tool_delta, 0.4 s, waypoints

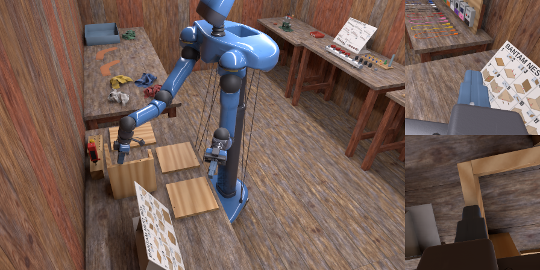R -406 1033 1161, -27 96 -11, -31 2 95, 0. L 50 911 941, -24 26 -93, -97 0 25, 0. Base. Camera 1300, 1 60 80, 100 -2 0

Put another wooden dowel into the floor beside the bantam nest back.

R493503526498496500501 L499504507500499500500 B500500500
